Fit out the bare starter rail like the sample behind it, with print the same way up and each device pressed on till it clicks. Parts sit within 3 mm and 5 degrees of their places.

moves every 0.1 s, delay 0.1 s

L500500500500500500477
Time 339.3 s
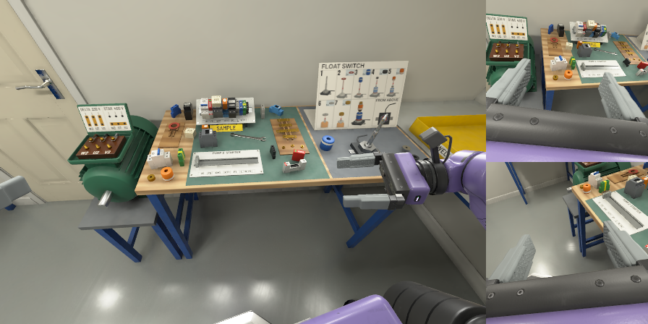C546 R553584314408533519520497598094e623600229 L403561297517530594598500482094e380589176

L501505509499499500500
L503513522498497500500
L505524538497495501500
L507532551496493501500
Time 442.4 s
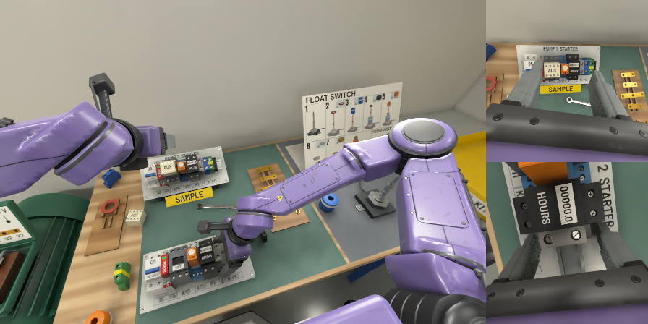C546 R484644294460591489473500596078e582563317 L451572332494564576600500508063e387532240

L500500500500500500507
R500490500 L492505503499497500500
R500474500 L480513508497492500500
R503457505500502501500 L466523514494485499500
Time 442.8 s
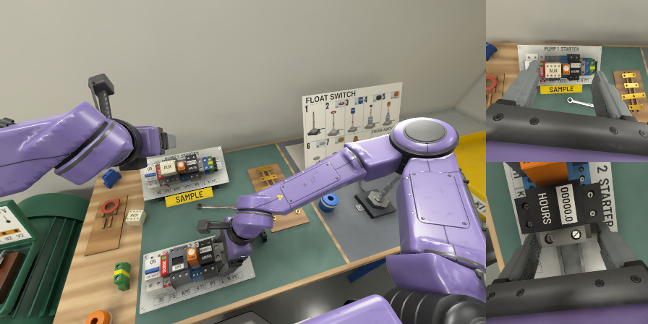C546 R484642294460591489473500596078e582563317 L449573333492565576600500510070e387532240

R506448513499507502500 L456530518492481498500
R513453527499515505500 L449535520492478498500
R520467540499522507500 L448537521492477498500
R525479550499527509500 L448537521492477497500
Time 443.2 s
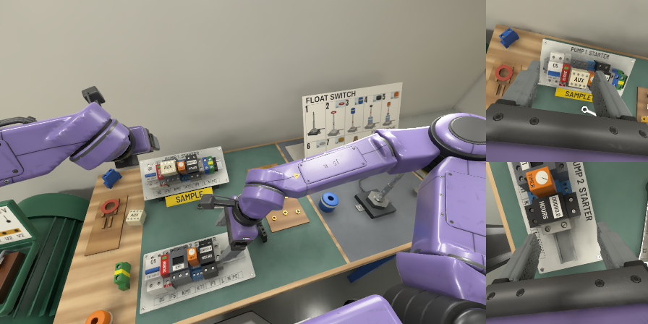C546 R487624300455589494484499599078e591557312 L433584339477572565594500534070e387534243

R527485555500529509500 L448536521492477496500
R527485556501529509500 L448536520492477496500
R527485556502529509500 L448536520493477495500
R528484556503529509500 L448536520494477495500
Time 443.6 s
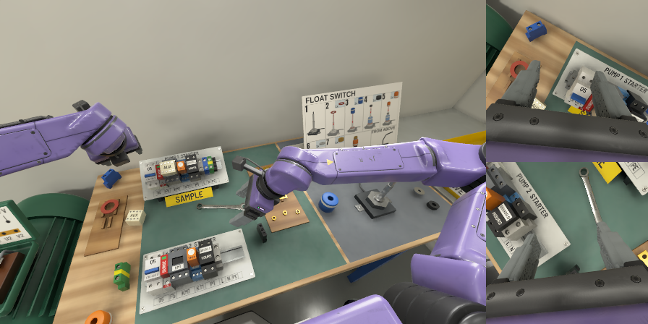C546 R497618320446583512521500598078e607561301 L413598347464580549580500560070e388538250

R529485556504529509500 L449536520494477494500
R530484556505529508500 L449536520494477494500
R530485556505530508500 L450536520495477493500
R530484556506530507500 L451536520496477493500
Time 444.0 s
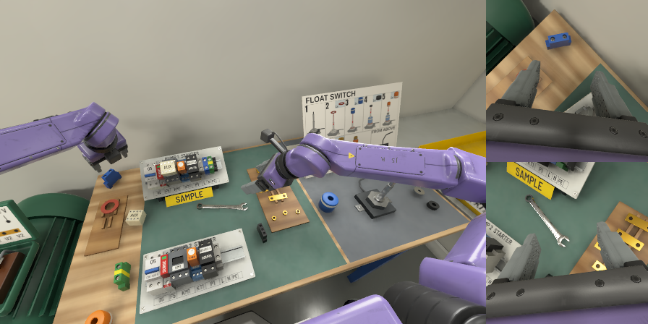C546 R508612341446576536555500583078e616566293 L394611354459586530559501580070e389545259

R531484556507529507500 L452535520497478493500
R530484554507528506500 L460533518497481494500
R529484550507527505500 L471530513498486495500
R522488537506520503500 L484522508500492497500
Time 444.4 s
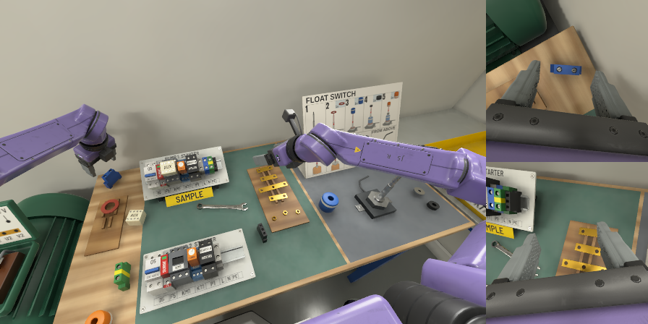C546 R519607361457568560581501558078e618567290 L378624361460591514536501593070e394557269

R512492519
R503497505 L499503501
hold
hold
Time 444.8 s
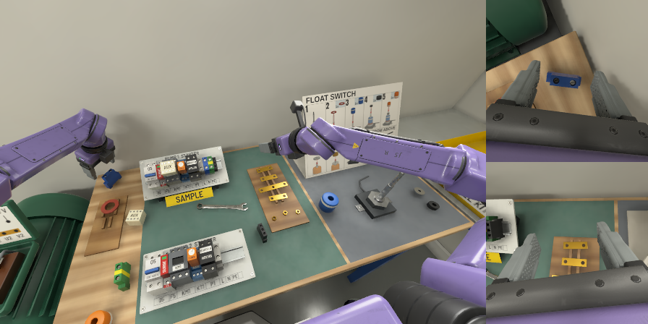C546 R524604368464564568588500547078e617567291 L375628362461591513531500595070e396562273

hold
hold
hold
R499500499
R499500499500501500500
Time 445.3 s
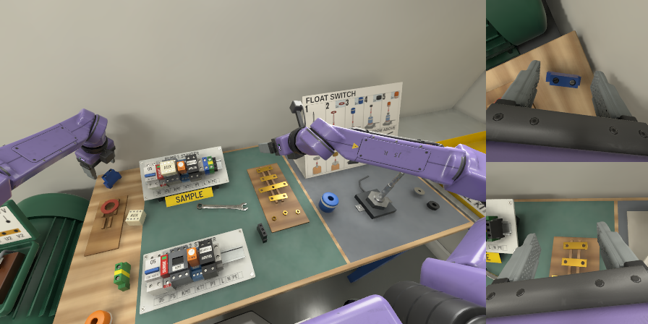C546 R523604368464564568588500547078e617566291 L375628362461591513532500595070e396562273

hold
hold
hold
L497506500499498500500
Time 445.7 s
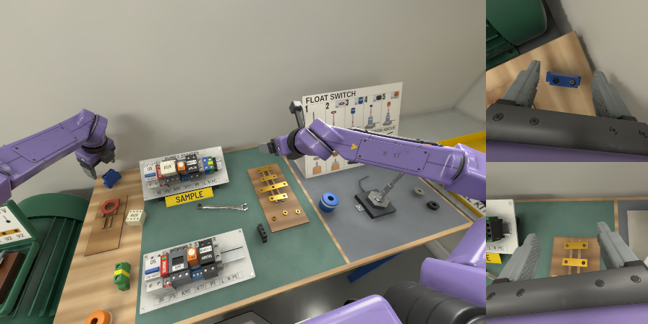C546 R523604368465564568589500546078e617566291 L375628362461591513532500595070e396562273

L496512500499497500500
L496516500
L498516500
L499514500
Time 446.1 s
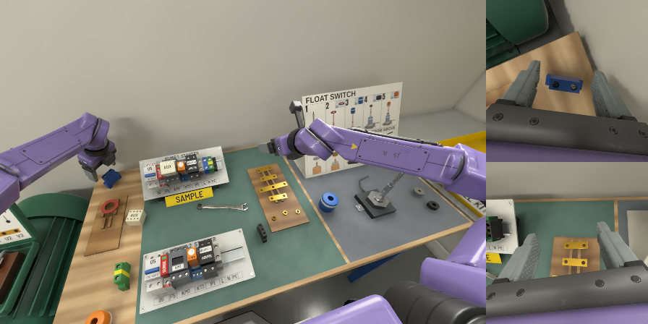C546 R523604368465564568589500546078e617566291 L374633362461591511529501596070e397564274

L500514499
L500510500
L500506500
hold
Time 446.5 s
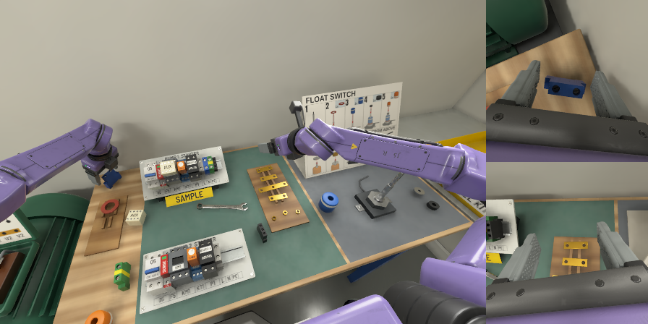C546 R523604368465564568589500546078e617566291 L374637362461591511529501596070e397567275

hold
hold
L500500500500500500460
L500500500500500500460
L500500500500500500460
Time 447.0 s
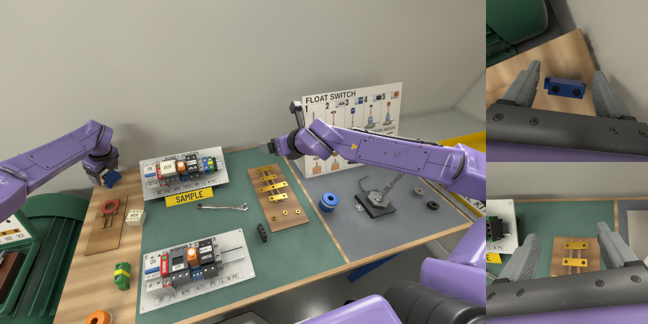C546 R523604368465564568589500546078e617566291 L374637362461591511529501596052e397567275

L500500500500500500460
L500500500500500500490
L500500500500500500490
L500500500500500500490
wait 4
L501485497
L503469493
L507452484
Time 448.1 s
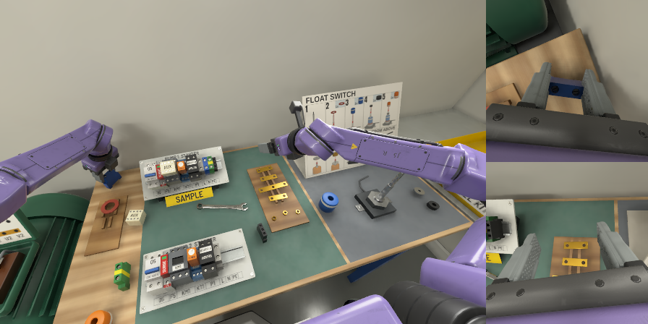C546 R523604368465564568589500546078e617566291 L374637362461591511529501596043e397566274

L511445474
L513440467
L514440466
L513444468
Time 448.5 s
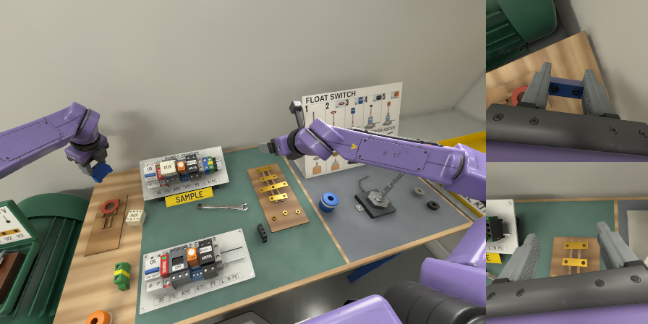C546 R523604368465564568589500546078e617566291 L378615353461591512529500596043e390549262

L511452473
L507469482
hold
hold
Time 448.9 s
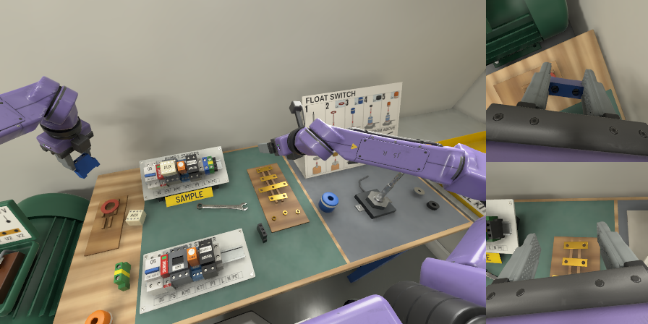C546 R523604368465564568589500546078e617566292 L381600344461591512529500596043e388543256

hold
hold
B499500500
B491500500
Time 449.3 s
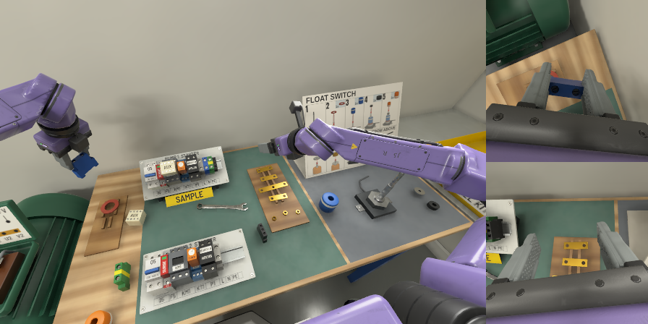C546 R523604368465564568589500546078e617566291 L382599344461591511529501596043e389542255

B476500500
B460500500
B451500500
B450500500
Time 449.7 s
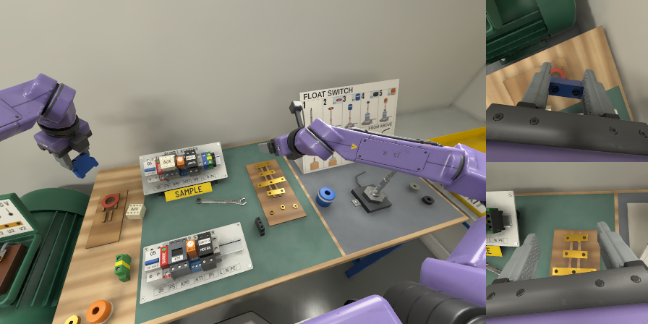C546 R523605368465565567589500546078e617566289 L382600343461592510529501596043e389542253

B457500500
B471500500
B488500500
hold
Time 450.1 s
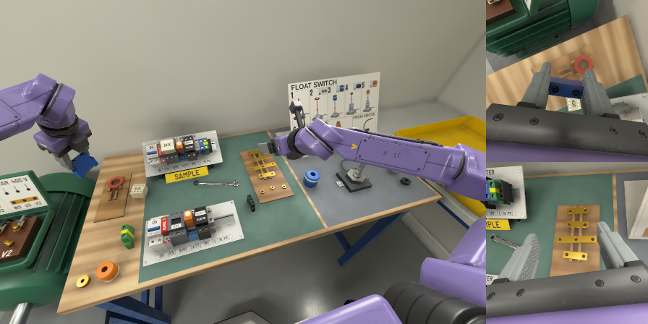C545 R523604369465564568589500546078e616566293 L381598344461591512529500596043e388542257

hold
hold
hold
hold
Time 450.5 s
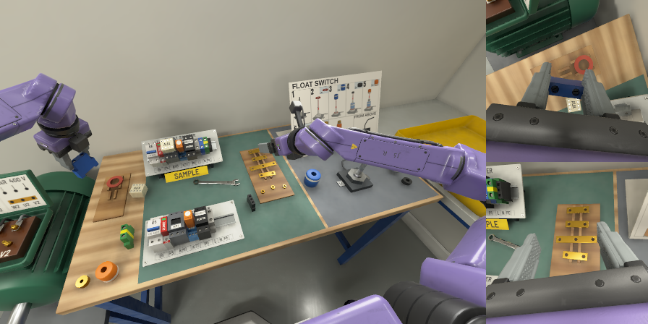C546 R523604368465564568589500546078e617566291 L382599344461591511529501596043e389542255

hold
hold
L511503512500508500500
L524505521500518500500
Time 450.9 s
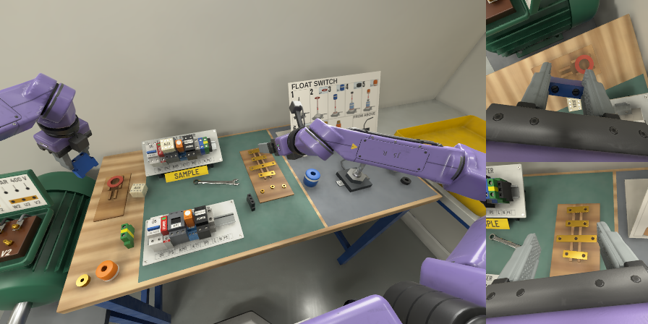C546 R523604368465564568589500546078e617566291 L382599344461591511529501596043e389542255

L537509525500527500500
L544512523500531500500
L548513517501534500500
L550513511501535499500
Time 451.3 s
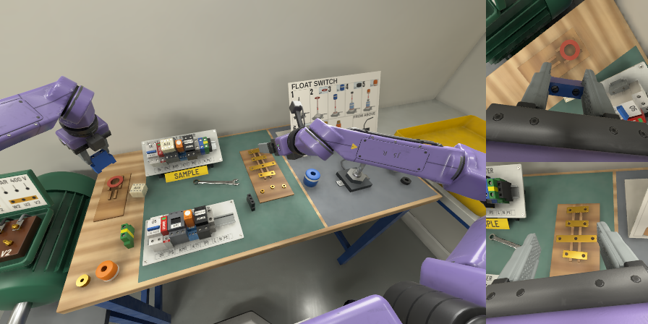C546 R523604368465564568589500546078e616566291 L393602352465591521555501584043e391544259

L550512506501536499500
L551513503500536499500
L551513501500536499500
L552512499500536500500
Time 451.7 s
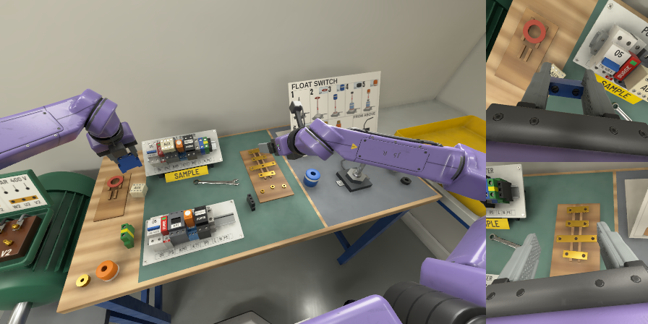C546 R523604368465564568589500546078e617566292 L411607356479591535586501551043e390546260

L552511496500536500500
L552509493500536499500
L552508490500535499500
L552506488500535499500
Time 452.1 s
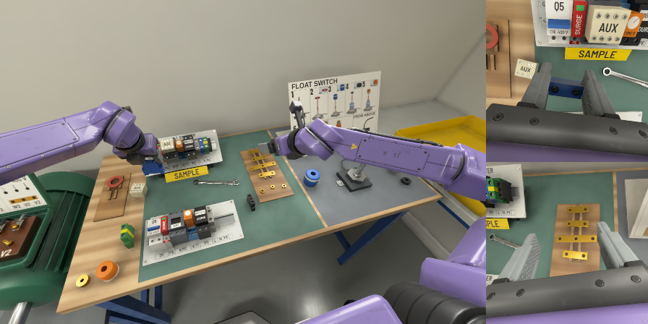C546 R523604368465564568589500546078e617566291 L430611354496591540600501508043e389549261

L552506485500535499500
L552504483500535499500
L551503481500535500500
L551503479500535500500
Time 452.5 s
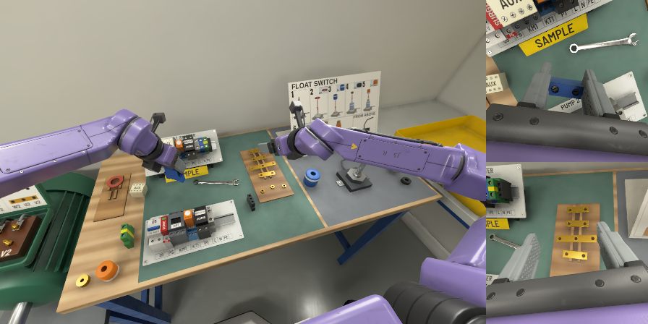C546 R523604368465564568589500546078e617566291 L450613350515591538593500463043e390551263

L550505476500535499500
L550508473500535499500
L549512470500534499500
L547517466500532500500
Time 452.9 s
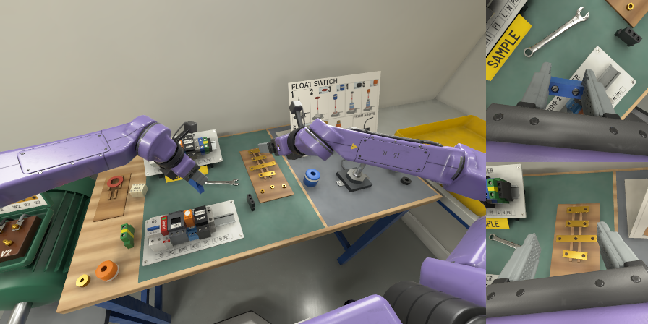C546 R523604368465564568589500546078e617566291 L468615341530591528568500426043e393554267

L542525462500529500500
L535532461500525500500
L520535469499517500500
L506531481499509499500
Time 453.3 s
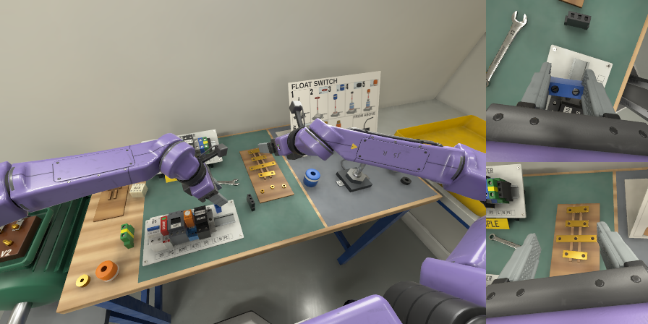C546 R523604368465564568589500546078e616566291 L485624328538591515535501406043e396558272

L498520492
L498509497
hold
hold
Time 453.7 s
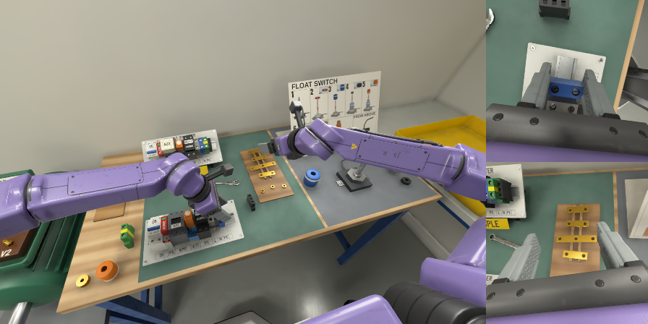C546 R523604368465564568589500546078e617566291 L486632323540591511527499404043e396562273

hold
L494501499501500501500
L488503498
L489504497
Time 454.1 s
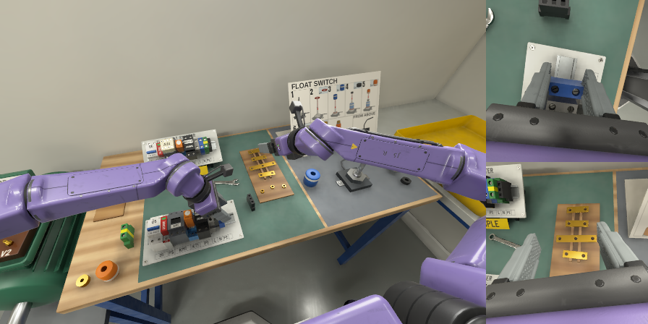C546 R523604368465564568589500546078e616566291 L486633323539591511528500404043e396562272

L494505498
L498507499
L498509500
L498507500
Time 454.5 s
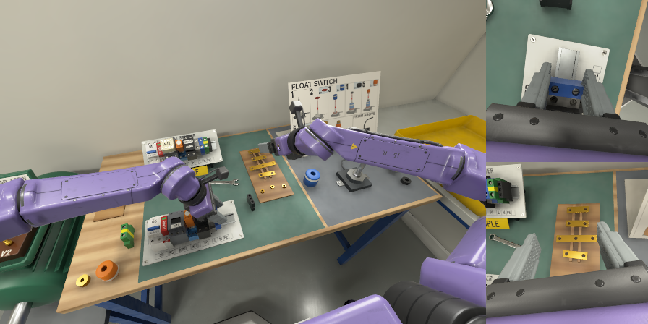C546 R523604368465564568589500546078e616566291 L483634322539591512527501404043e394563271

hold
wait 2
L498504501
L498508501
L498511501
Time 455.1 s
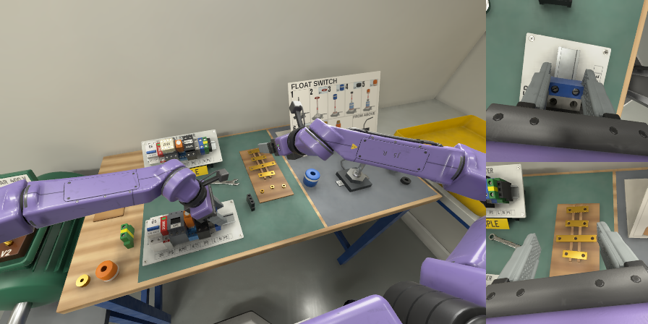C546 R523604368465564568589500546078e616566292 L483636322539591511527500404043e394564271

L498514501
hold
L498514501
hold
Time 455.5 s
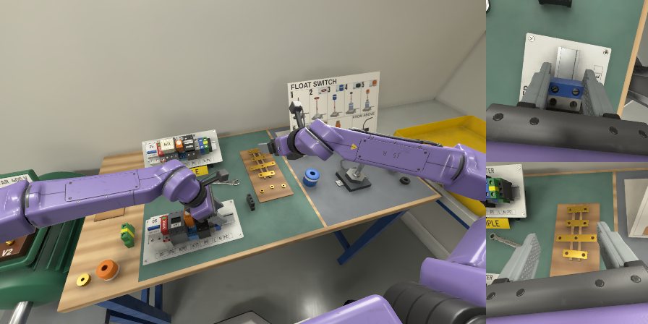C545 R523604368465564568589500546078e616566292 L483636323539591512527501404043e394564272

hold
L499507501
L500502501
L500499501
L500498501
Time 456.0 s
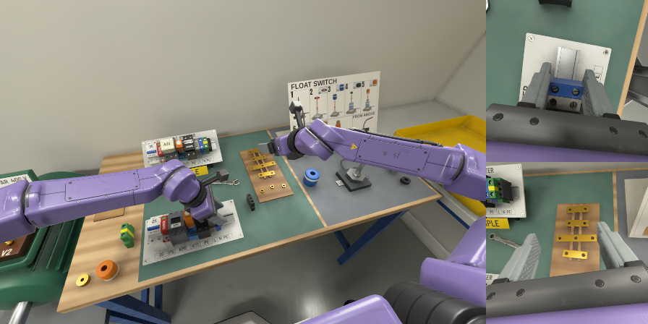C546 R523604368465564568589500546078e616566292 L483636322539591512527501404043e394564272

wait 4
L500500500500500500500
hold
hold
hold
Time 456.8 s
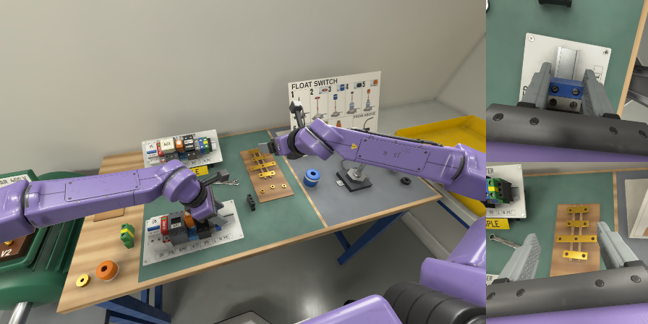C546 R523604368465564568589500546078e617566291 L483636322539591511527501404043e394564272

L500500500500500500519
hold
hold
hold
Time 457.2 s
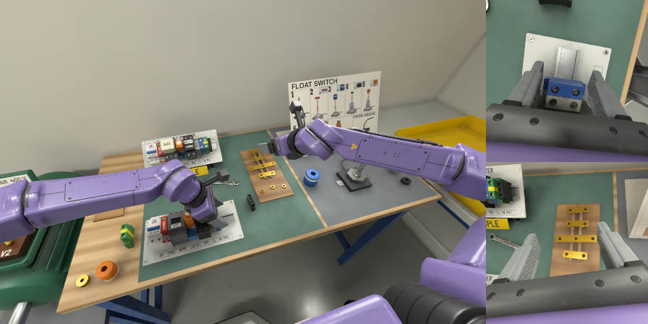C546 R523604368465564568589500546078e617566291 L483636322539591512527501404062e394564271

L500493500
L499477500
L492460499
L477448496501499499500
L459449491501499497508
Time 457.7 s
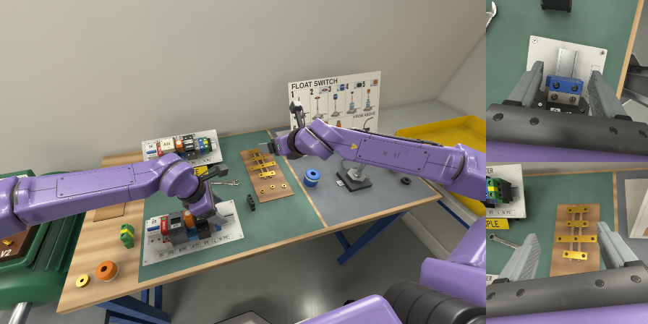C546 R523604368465564568589500546078e617566291 L482629322539591512527501404062e393560270

L442461488501499495500
L432477486501499494500
L427490485501498494500
L426497485501498494500
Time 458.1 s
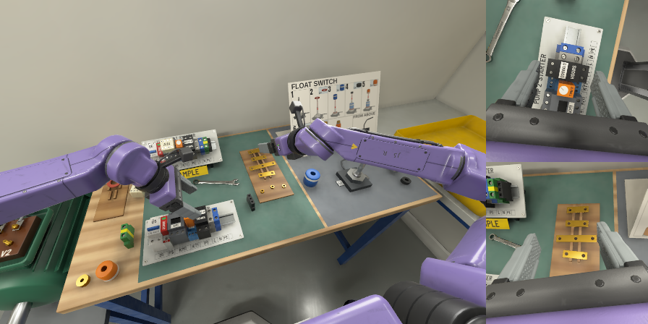C546 R523604368465564568589500546078e617566291 L464614318544589514529501404070e379558253

L426501485501498494500
L427508486502498494500
L431521487501498495500
L441532488501499496500
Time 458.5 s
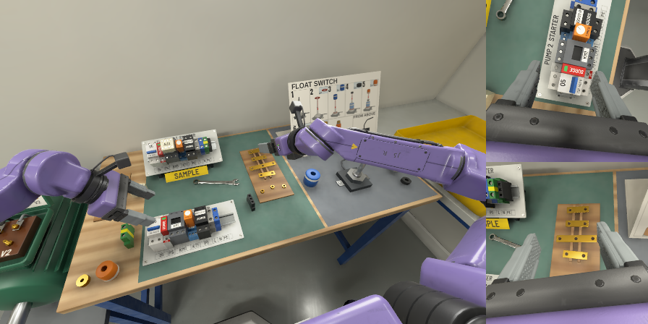C546 R523604368465564568589500546078e617566291 L437613313550585518532501405070e369566230

L458538492500499497500
L475534495
L489521498
L496508499
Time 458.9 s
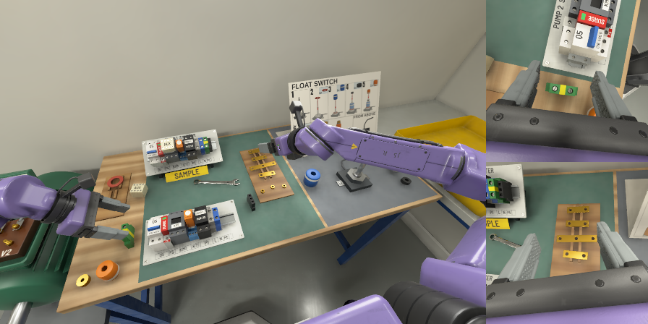C546 R523604368465564568589500546078e617566291 L420625310554582519533500406070e367572219

hold
hold
L502507500
L504515501
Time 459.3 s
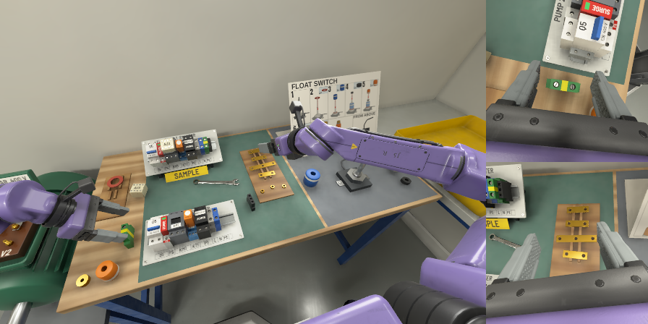C546 R523604368465564568589500546078e617566291 L419628310554582519533500406070e367572219

L504522501
L502523501
L501517500
L500510500501500500460
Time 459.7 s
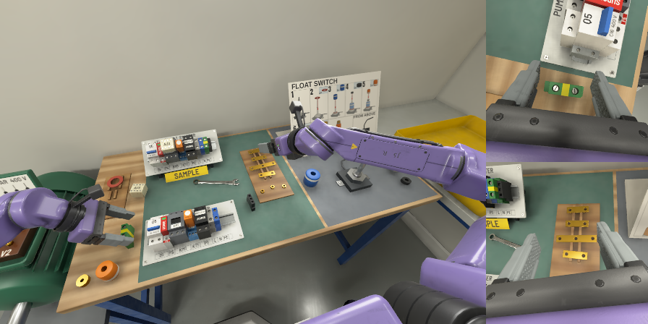C546 R523604368465564568589500546078e617566291 L420635310554582519533500406070e367573220

L500503500501500500460
L500501500500500500460
L500500499500500500490
L501497500500500500490
L502484503500500500490
